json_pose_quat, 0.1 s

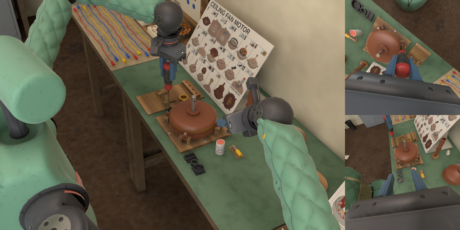R 576 -96 244, 2 77 -64, 100 -2 0, 46. L 549 219 210, -2 1 -100, -37 93 1, 29. Camera 59 -757 963, 35 68 -65, 89 -46 -1
{"right": {"position": [0.576, -0.096, 0.244], "rotation": [0.296, -0.648, -0.633, -0.302], "gripper": 0.046}, "left": {"position": [0.549, 0.219, 0.210], "rotation": [0.007, 0.187, -0.982, -0.006], "gripper": 0.029}}

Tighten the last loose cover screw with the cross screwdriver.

{"right": {"rotation": [0.296, -0.648, -0.633, -0.301]}, "left": {"position": [0.550, 0.219, 0.213], "rotation": [0.007, 0.156, -0.988, -0.006], "gripper": 0.000}}
